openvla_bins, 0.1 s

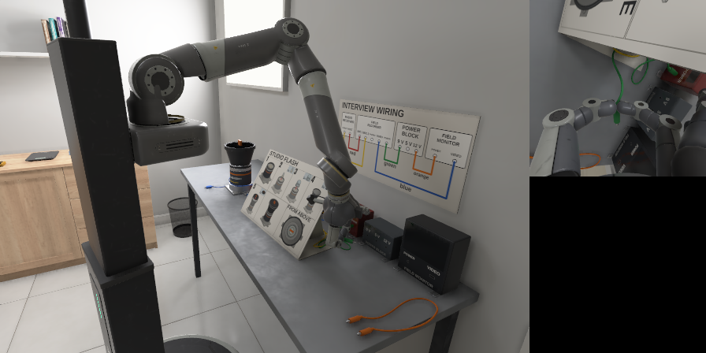R 243 194 943, 20 78 59, 57 -58 58, 0, tips 0 -14 157, 30 126 155, 0 8 160, -30 126 155. Base. Camera 579, 1 -94 -33

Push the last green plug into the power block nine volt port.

135 128 136 133 100 117 1 128 128 128 128 128 128 128 128 128 128 128 128 128 128 128
